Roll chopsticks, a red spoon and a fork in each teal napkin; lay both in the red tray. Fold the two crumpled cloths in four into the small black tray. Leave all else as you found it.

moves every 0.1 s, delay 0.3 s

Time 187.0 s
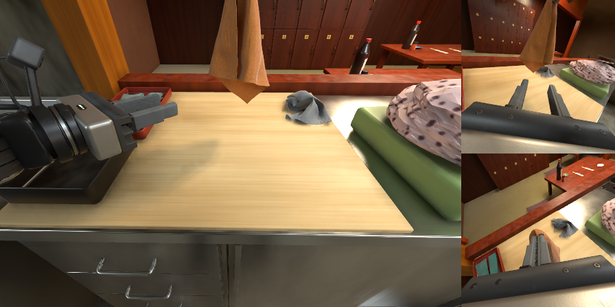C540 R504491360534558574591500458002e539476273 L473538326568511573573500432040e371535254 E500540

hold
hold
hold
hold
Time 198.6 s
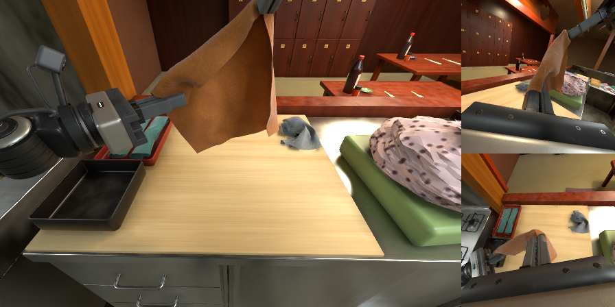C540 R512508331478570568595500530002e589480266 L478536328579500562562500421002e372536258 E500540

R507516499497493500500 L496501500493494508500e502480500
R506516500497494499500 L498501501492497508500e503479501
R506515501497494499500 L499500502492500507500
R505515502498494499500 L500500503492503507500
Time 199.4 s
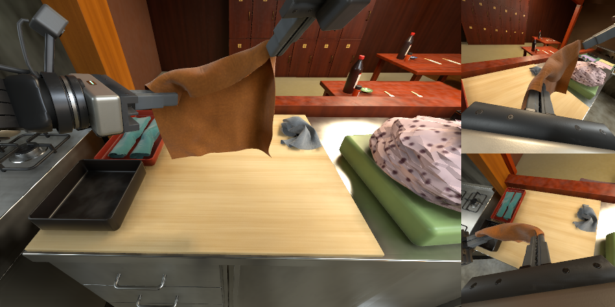C540 R517521331469575558589500546002e598489268 L475537330571529564567500425002e375516258 E500540

R503506503499498499500 L500498505497505504500e506489503
R502505504499498499500 L500498505497505504500e501503506
R502506504499497500500 L500499505497505504500e498513510
R503507505499497499500 L500499506496507505500
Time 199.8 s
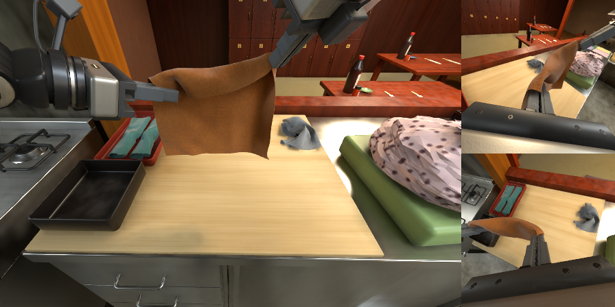C540 R518525333468577555586500551002e599491269 L475536333574539555560501420002e379504258 E500540

R504508506499496499500 L500499508495510507500
R503508508498496499500 L501499509495511508500
R503507508498496499500 L501498509495510509500
R502506508498496499500 L501498510495510510500
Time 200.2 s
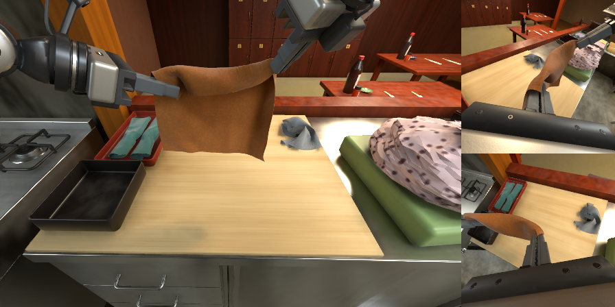C540 R520528335466578552584500555002e600494270 L475536335575547545551500414002e379509263 E500540

R502505508499496499500 L501498510496511510500
R502505509499496499500 L502498511496511510500
R502505509499497499500 L502498511496511510500
R502504509499497499500 L502498511497511510500
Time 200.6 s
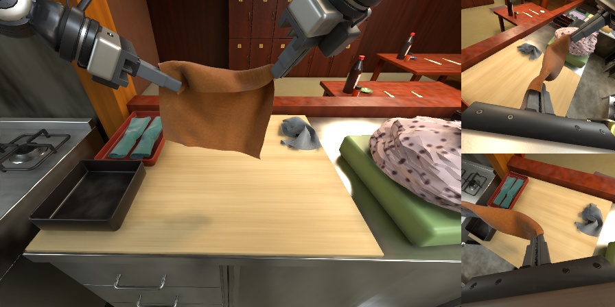C540 R521530339464580548580500560002e600496273 L476535340574561530537500407002e385508272 E500540

R502504509499497499500 L501498511498511510500
R502503508499497499500 L501497510498511509500
R501503507499497499500 L502498509498510508500
R501502507499498499500 L502499508499508507500
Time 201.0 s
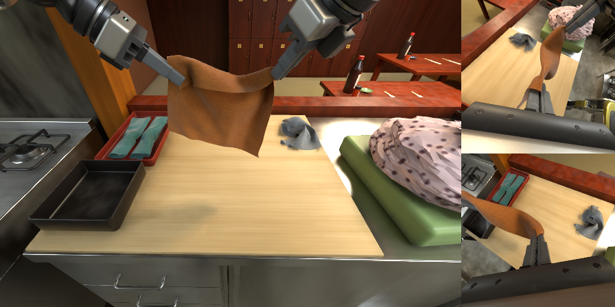C540 R522533343463582544577500564002e599498275 L477534345567574513519500402002e395505281 E500540

R501502506499498499500 L501499506499506506500
R501502504 L500499504500504504500e513494506
L500499503500503503500
R500500501
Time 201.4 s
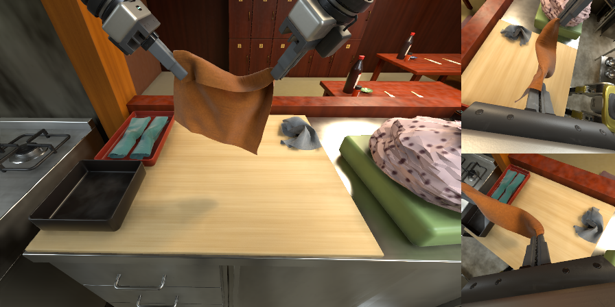C540 R522533345463583542575500567002e598500277 L477534348561579505508500400002e403503287 E500540

hold
hold
hold
hold
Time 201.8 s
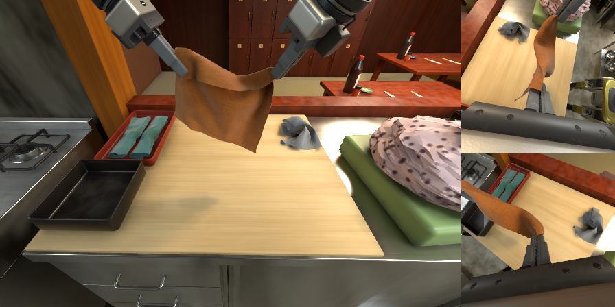C540 R522533346463583541574500567002e598500278 L478533348558581503505500400002e406501288 E500540

hold
hold
hold
hold
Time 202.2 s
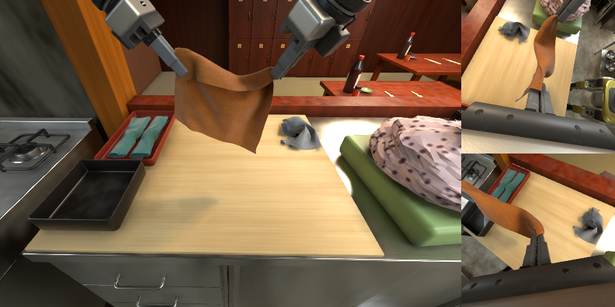C540 R522533346463583541574500567002e598500278 L477533348559581503506500400002e406501288 E500540

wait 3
R501502504 L501503504500499500500
R502504510 L501507510500496500500
R503508517e495502506 L502513518500493500500
R505510523e493504508 L502517524500491500500
R506512527e492508511 L502521527500490500500
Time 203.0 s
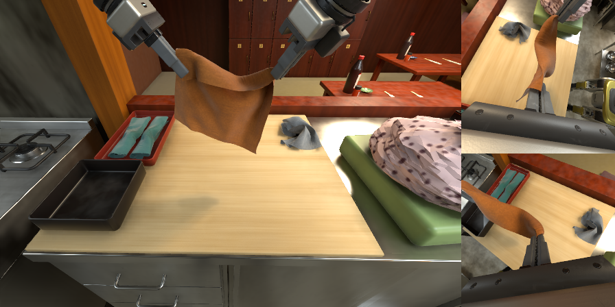C540 R523534349463583541574500567002e597500279 L478535351558581506510500400002e406502288 E500540

R506514529e491510513 L503523529500489500500
R505515528e491511513 L503524528501489500500
R504515525e490510512 L502524525501489500500
R503515521e491509510 L502523522500490499500
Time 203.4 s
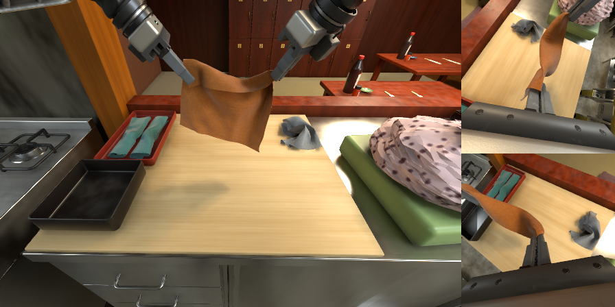C540 R526540360463583541574500567002e594503283 L479544363557581514525499403002e411505292 E500540

R503516519e492509509 L502524520500491499500
R503517519 L502525519500492499500
R502518518 L502527518500492499500
R501518516 L502527516500492498500
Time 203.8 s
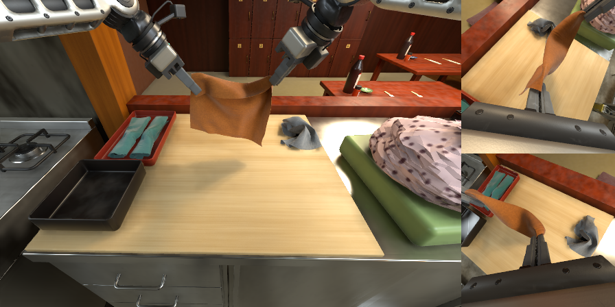C540 R527546369463583541574500567002e590507288 L480553371555581521537499407002e415510296 E500540

R501519513 L501526513500493498500
R501518508 L501523509499496498500e505512505
R501517503 L501520503498498498500e503508503
R501516494 L500516493496501498500
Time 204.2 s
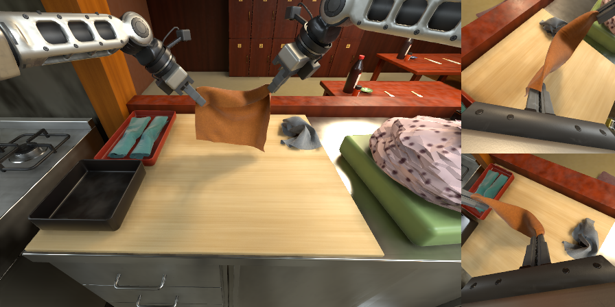C540 R528554376463583541574500567002e587513292 L481565378555579527547498412002e418516299 E500540

R501515483499500499500 L499514483494504497500
R500514475 L499513475492507496500
R499513470498499499500e516495489 L500512470491508496500e485513496
R499514470498499498500 L499511470492508497500e485513496
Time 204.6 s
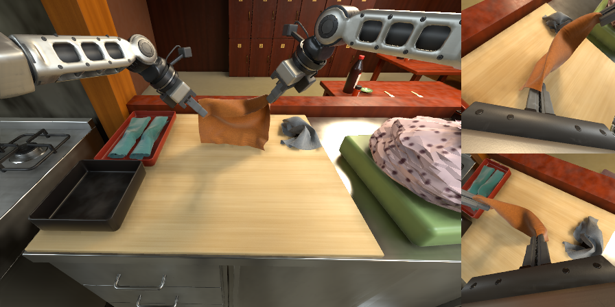C540 R528562372463584541575500567002e589515291 L481573374558579520544490411002e417520300 E500540

R500513471498500498500 L499510472492508498500e489509496
R500514473498500499500 L499510473493508498500e491507497
R500514474498500499500 L500510473493508499500e492505496
R500514474 L499510474493508499500e493504496
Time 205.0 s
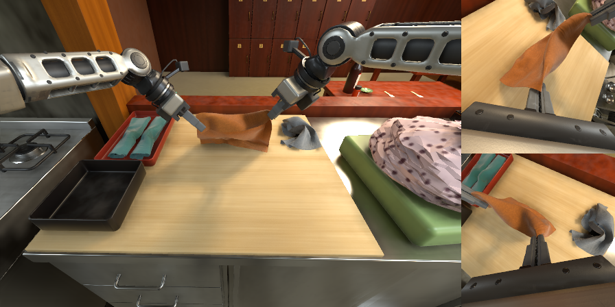C540 R528568359465585539574500567002e596513286 L481578362563578503533477408002e411525298 E500540

R500513474499500499500 L498510475494508499500
R500513474498500499500 L498510475494507499500
R500514474498500498500 L499510474494507500500
R500514475498500498500 L499509475494507500500
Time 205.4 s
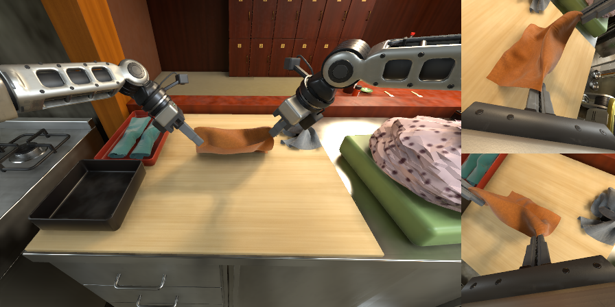C540 R527574348466586537574500567002e600513283 L480583351563577489522468408002e408527297 E500540

R500514476 L499509475494507500500
R500515476498499499500e505499495 L499509476495507500500
R500516476498499498500 L500509477495506500500e497500498
R500516477498500497500 L499509477494505500500
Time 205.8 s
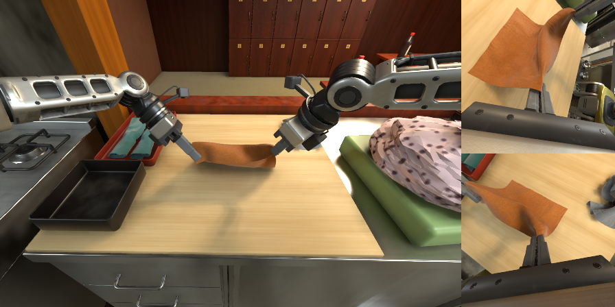C540 R527579338468588536575500567002e603514280 L479586341562575477514461409002e405529296 E500540

R500516477497500498500 L499509476494506501500
R500517477497500498500 L499509476494506501500
R501517477497500498500 L500509478495505501500
R501517478497500497500 L499509479495505500500
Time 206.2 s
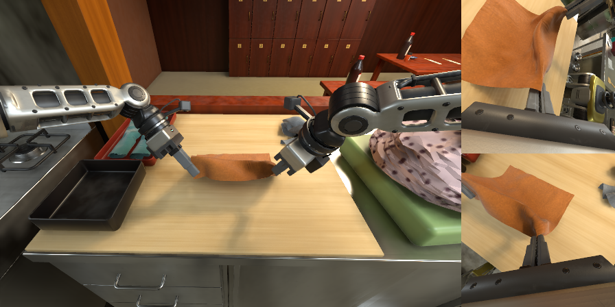C540 R527586328470590532574500567002e604514279 L479590331559573466506454411002e403530295 E500540

R500516480497500497500 L499508480495505500500
R499515482498500498500 L499507482496504501500
R500513483498500498500 L500507484497503501500e499499499
R500513484497500498500 L500507484497503501500
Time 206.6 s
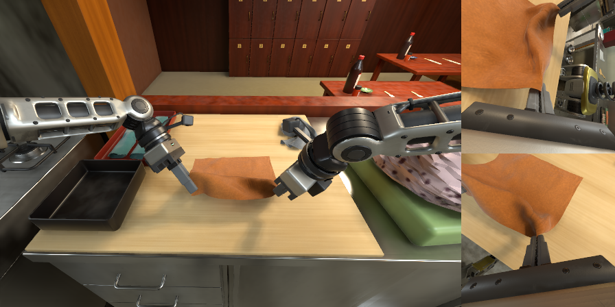C540 R527594318474592528574500567002e604516280 L478594321555571455499447415002e402533294 E500540

R500513485497500497500e496501505 L500507485497502501500
R499512486498499497500e494500506 L499507486497502501500
R499511487498500498500 L499506488497502500500
R500508490498500499500 L500504491498502500500
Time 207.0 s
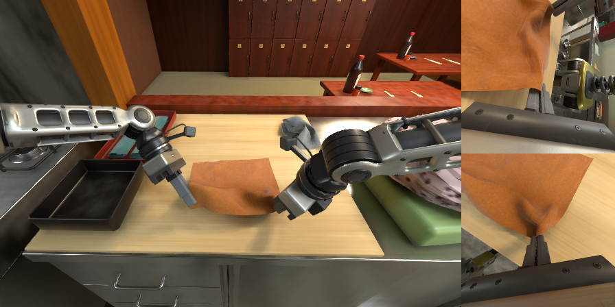C540 R527599312477594525574500567002e603517281 L478597315552570451498444417002e401533294 E500540

R500505494498500499500 L500503494
R500503498 L500501497
hold
R500500500 L500500500
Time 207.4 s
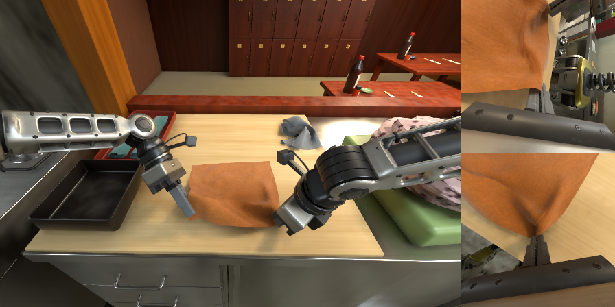C540 R526602308479595523574501567002e602518283 L478599311551569448496442419002e401534293 E500540

hold
hold
L500500498
R501500500 L499501496
R501501499 L498502494
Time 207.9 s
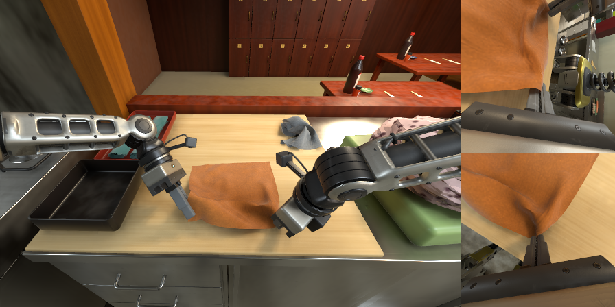C540 R526603307479595522574501567002e601518283 L478599310551569448496442419002e401534293 E500540

R501501498 L498503492
R501502498 L498503490
R501502498 L499503490
R501501498 L499502493
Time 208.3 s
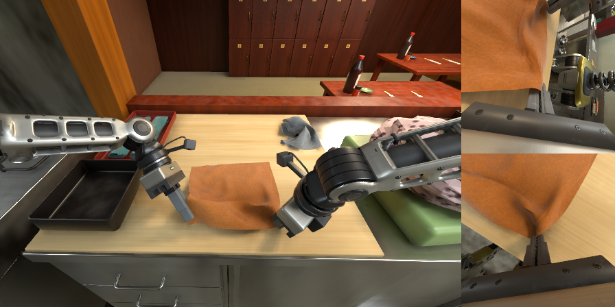C540 R527603307479595522574501567002e602519283 L477600307551569448496442419002e399534292 E500540

L499501495
hold
hold
hold
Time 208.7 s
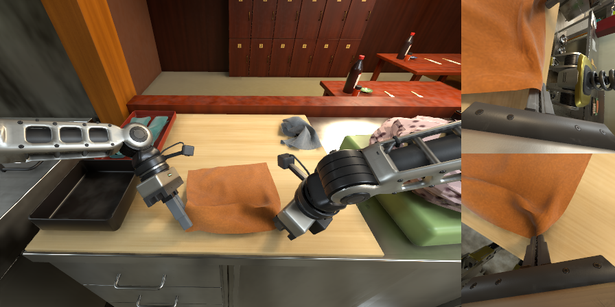C540 R527603307479595522574501567002e602519283 L476600304551569448496442419002e397535291 E500540

hold
R500500500500500500516 L500500500500500500514
hold
hold
hold
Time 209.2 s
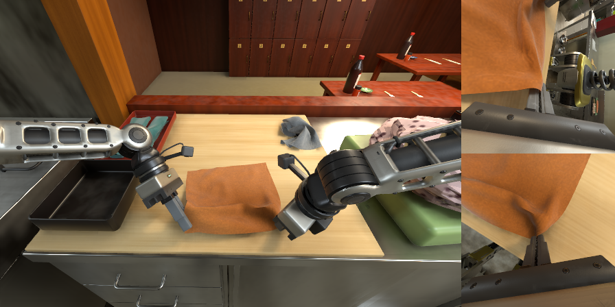C540 R527603307479595522574501567007e602519283 L476600304551569448496442419003e397535291 E500540

hold
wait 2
R502496498500499500506 L495498498501501501508
R503492497500497499500 L491495496503501501500
R505487496499496499500 L487491495505501501500
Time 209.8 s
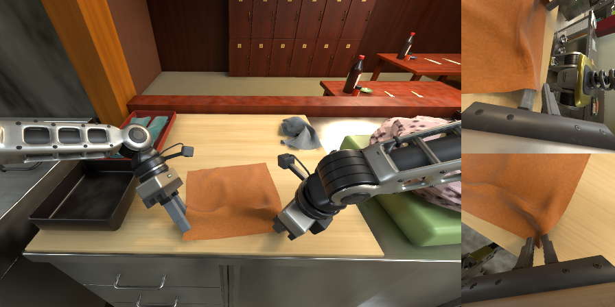C540 R527603306479595522574501567018e602519283 L476600304551569448496442419016e397535291 E500540

R506483496499495498500 L484489495506501502500e485486486
R506482497498493498500 L485487497508501502500e486484486
R506483499498491498500 L488485500509502503500
R507484503497489497500 L490484505512502504500
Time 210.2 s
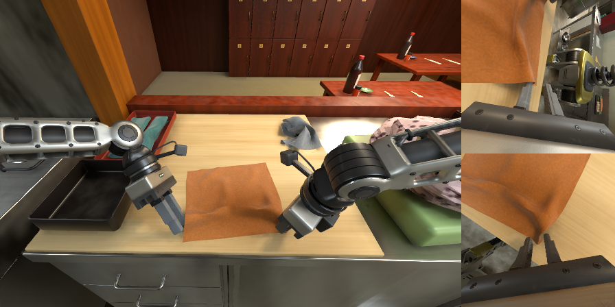C540 R529597305480596520570500572024e605516279 L470597302548574453496448415024e392531287 E500540

R507484505497487495500 L492482510514503506500
R505484507497486495500 L494482514515503507500
R503486508497485495500 L496484515514503507500
R501490510497485495500 L499489516513502507500
